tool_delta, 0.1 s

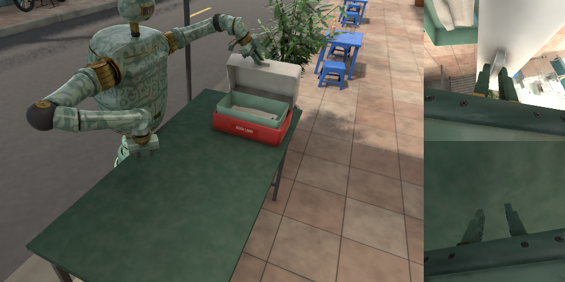R -243 740 858, 1 100 1, 94 -1 35, 36. L 245 497 1356, 63 77 4, 41 -38 83, 16. Base. Camera 854, 1 59 81, 100 -2 0

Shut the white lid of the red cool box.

L499492500497500502499 B500500500
